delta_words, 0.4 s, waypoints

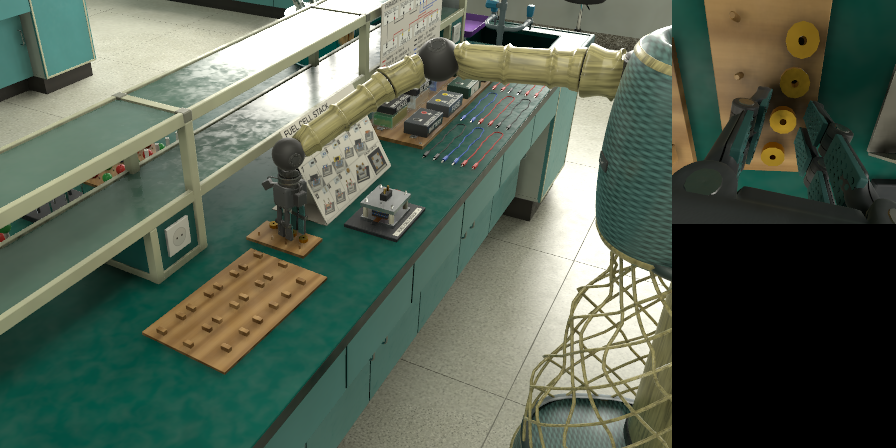R -127 1069 1669, 0 100 0, 69 0 72, 36. Base. Camera 1934, 0 53 85, 100 0 0

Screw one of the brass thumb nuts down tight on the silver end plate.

R down 4 near 1 tipleft 1 close 19 B500500500
